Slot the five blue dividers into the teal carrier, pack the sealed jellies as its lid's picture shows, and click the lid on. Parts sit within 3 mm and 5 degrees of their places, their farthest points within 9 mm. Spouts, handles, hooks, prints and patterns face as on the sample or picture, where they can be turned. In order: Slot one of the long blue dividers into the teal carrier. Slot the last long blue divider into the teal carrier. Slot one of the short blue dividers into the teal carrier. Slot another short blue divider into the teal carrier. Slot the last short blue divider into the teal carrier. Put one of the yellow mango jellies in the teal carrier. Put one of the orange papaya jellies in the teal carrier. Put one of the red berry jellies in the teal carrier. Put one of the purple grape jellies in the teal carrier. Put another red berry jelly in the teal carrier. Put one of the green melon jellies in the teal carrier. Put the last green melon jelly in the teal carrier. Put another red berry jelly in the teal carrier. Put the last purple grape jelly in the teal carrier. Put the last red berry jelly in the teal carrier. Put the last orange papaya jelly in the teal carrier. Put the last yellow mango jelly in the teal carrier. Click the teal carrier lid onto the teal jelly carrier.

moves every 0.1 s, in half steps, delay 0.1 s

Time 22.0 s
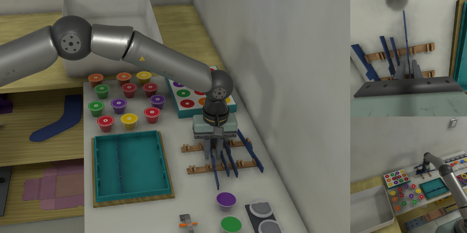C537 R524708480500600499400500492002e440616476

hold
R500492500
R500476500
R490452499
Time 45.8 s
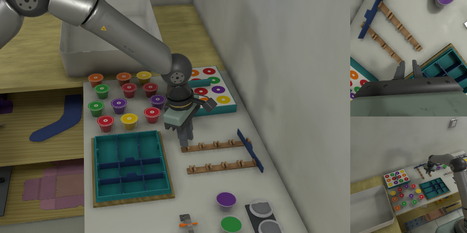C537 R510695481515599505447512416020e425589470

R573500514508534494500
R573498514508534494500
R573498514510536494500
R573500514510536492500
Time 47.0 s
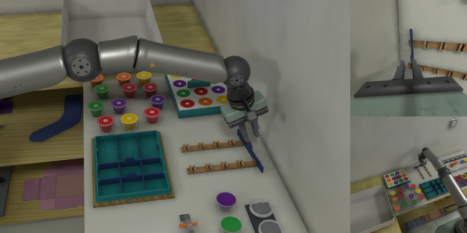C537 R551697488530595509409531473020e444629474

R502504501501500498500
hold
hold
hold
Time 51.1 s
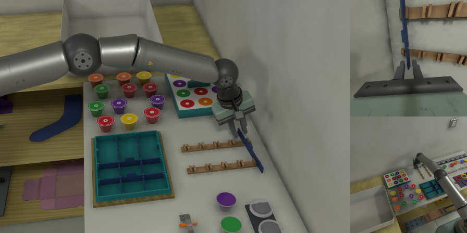C537 R546707505529595511409531474020e443630483

R500500500500500500480
hold
hold
hold
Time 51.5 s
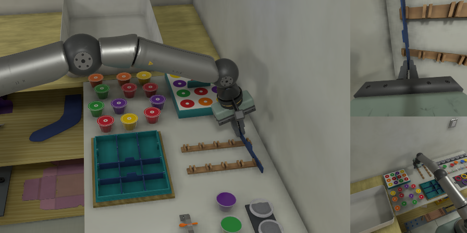C537 R546707505528595511408530474004e443630483

hold
R500500500
R500496500502500499500
R500490500508500500500
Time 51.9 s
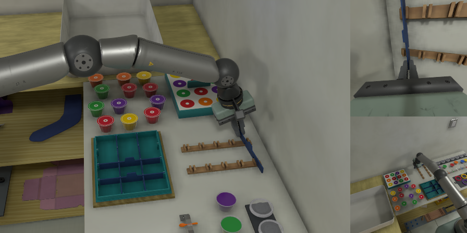C537 R546707505528595511408530474004e443631483

R501484498514500502500
R501478498518500503500
R501474496518502501500
R503474497516502500500
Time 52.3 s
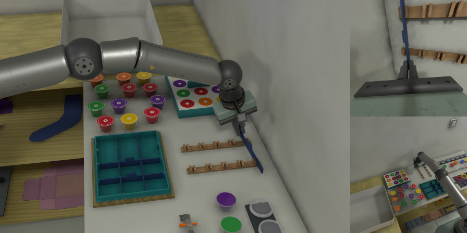C537 R546706505525595519407529476004e444631480

R503474497513502499500
hold
hold
R497494497
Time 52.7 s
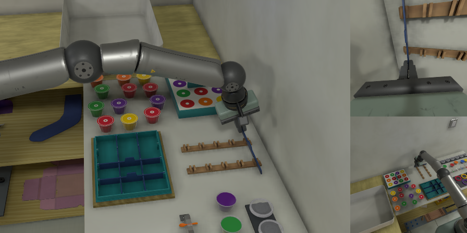C537 R547703505525593526407530480002e444630476

R497494497
R499496498496498499500
R502500501493504496500
R506506502487510494500
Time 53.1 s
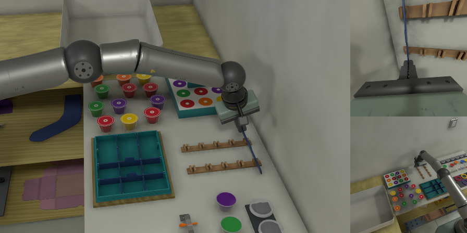C537 R547703505525593526407530481002e444631476

R505506504487508494500
R505506504486506496500
R503508503486504496500
R503512503485504496500
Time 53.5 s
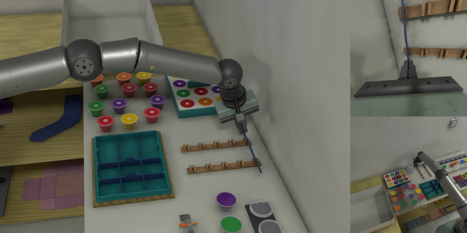C537 R548705505529594516406531484001e444632480

R503512503485504496500
R501510502488504497500
R499510502492502498500
R500510500
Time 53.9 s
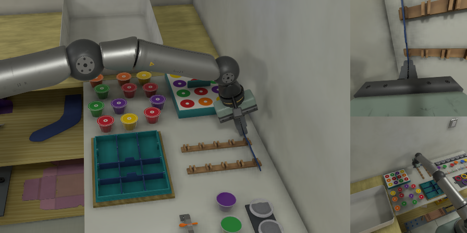C537 R548707506531595506407532483001e443634484

hold
hold
R496496499
R490484499501500502500
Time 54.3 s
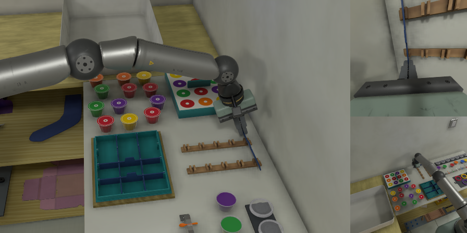C537 R548707506532595505407532483001e443635485

R472474495499500510500
R455474492499500518500
R441484490499500527500
R431494487497500532500
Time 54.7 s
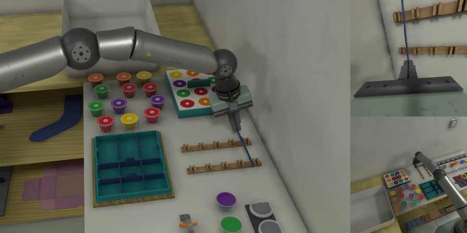C537 R539702504520598505404520483001e441626485

R433504488497500532500
R441512488500500529500
R462520494501500519500
R485524496500500508500
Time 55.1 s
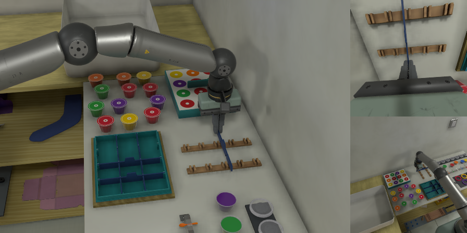C537 R528704502500600504401501483001e441624484

R496522499
R500514500
R500508500
hold
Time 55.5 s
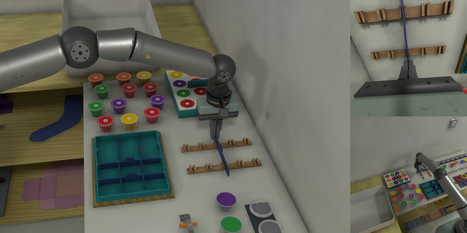C537 R527708502499600504401500483001e441626484

hold
R500500500500500500518
hold
hold
hold
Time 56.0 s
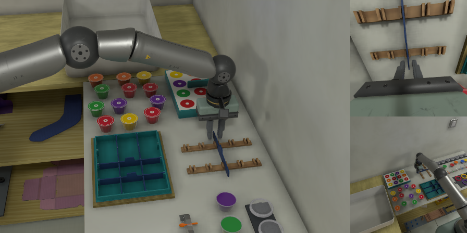C537 R527708502499600504402500483019e441626484

R500496500
R501484498
R502470494
R505458474498500499500
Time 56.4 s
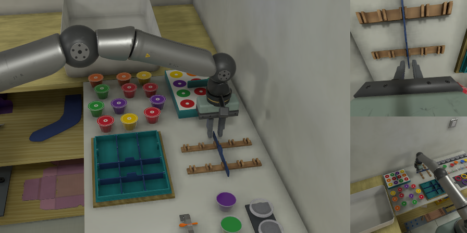C537 R527705502499600504401500483019e441624484

R507456450496500499500
R510472432496500499500
R511492430496500501500
R510500447496500501500
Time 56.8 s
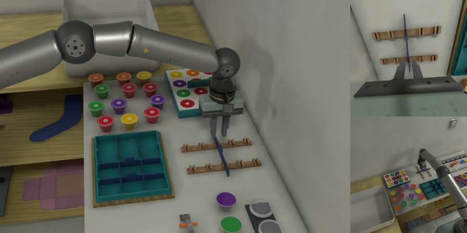C537 R529699490500600502401500483019e441620480

R506500469
R502502484
R502504494
hold
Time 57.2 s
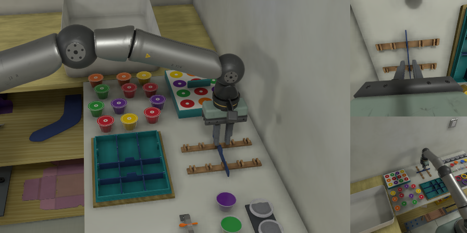C537 R530699484500600500401500483019e442621476

R499502502
hold
hold
hold
R499516502
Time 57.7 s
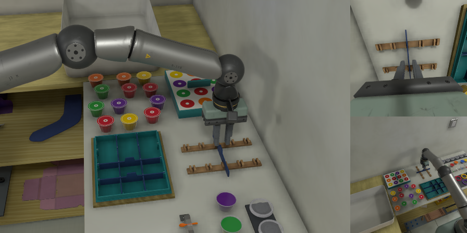C537 R530699484500600500402500483019e442621477

R499530502
R499534502
R499526502
R499516502
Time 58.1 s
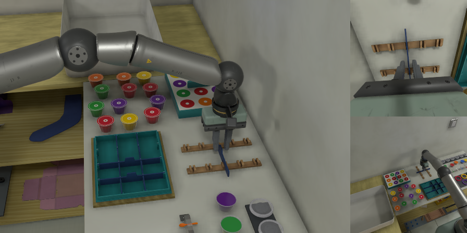C537 R530705484500600500401500483019e443624477

hold
hold
hold
R500500500498500499480
hold
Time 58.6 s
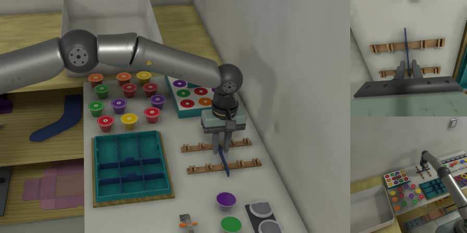C537 R530706485500600500402500483019e443625477

R500500500500500500500
R501500498
R501490498
R500474500
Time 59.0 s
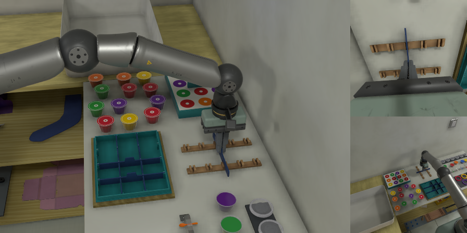C537 R530706485500600500402500483002e443624477

R494454500500496500500
R483436502500488500500
R468440502500478500500
R452464501500468500500
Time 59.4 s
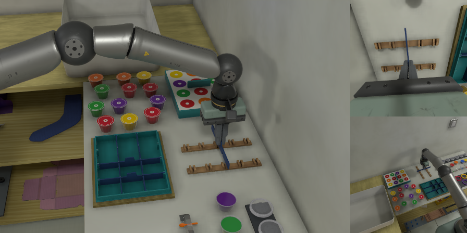C537 R528695485500600500403500477002e439613478

R445488504499462502500
R443496505499460502500
R443500503500462500500
R444502501500462500500
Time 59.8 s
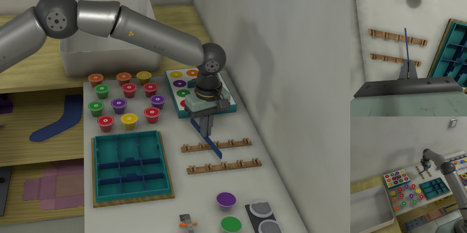C537 R517692485500600500412500453002e433602478

R444502501499462502500
R445502504499462502500
R443500503500460500500
R443502503500460500500
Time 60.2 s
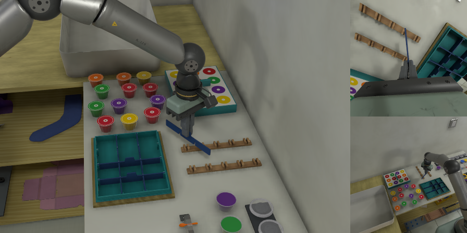C537 R505693486500600499429500430002e426591477

R444502501499462502500
R445502504499462502500
R446502502500462500500
R443502503502462501500
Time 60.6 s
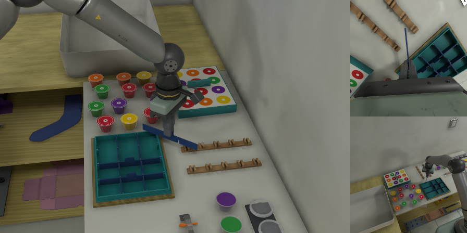C537 R492693486500600499453499412002e419583475

R444502501499462502500
R444502501499462502500
R445502504500462500500
R443504503500462500500
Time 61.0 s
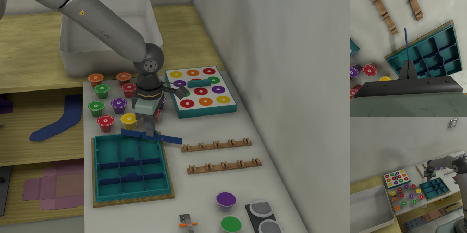C537 R478694487500600500484500401002e411575471

R445508504500462500500
R446516502499462502500
R458522501499470502500
R479526501500486500500
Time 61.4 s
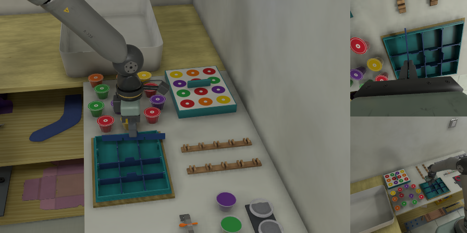C537 R468696487500600500510500401002e407572470

R494522500500496500500
R498512499
R500504500
hold
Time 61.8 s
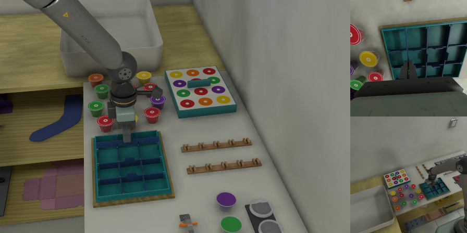C537 R465700487500600499517499401002e408573470

hold
hold
R499504502502500501500
R499510504
